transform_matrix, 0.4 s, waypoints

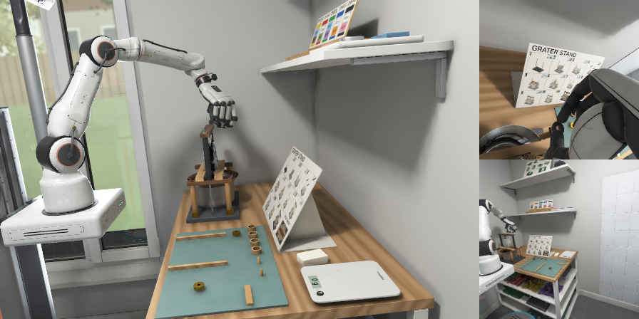R 569 367 361, -10 7 -99, 77 -63 -12, 6, tips 25 48 155, 25 85 156, 9 64 92, -15 59 82, -31 59 74. Base. Camera 589 -1141 554, 3 98 -21, 100 -5 -8
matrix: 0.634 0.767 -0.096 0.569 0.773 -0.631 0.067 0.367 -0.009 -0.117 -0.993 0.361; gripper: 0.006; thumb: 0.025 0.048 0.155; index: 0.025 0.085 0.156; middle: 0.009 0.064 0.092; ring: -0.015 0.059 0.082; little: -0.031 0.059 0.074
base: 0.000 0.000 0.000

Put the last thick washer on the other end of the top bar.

matrix: 0.246 0.968 -0.042 0.531 0.969 -0.245 0.030 0.494 0.019 -0.048 -0.999 0.397; gripper: 0.000; thumb: 0.025 0.051 0.153; index: 0.026 0.083 0.155; ring: -0.014 0.059 0.082; little: -0.030 0.058 0.075
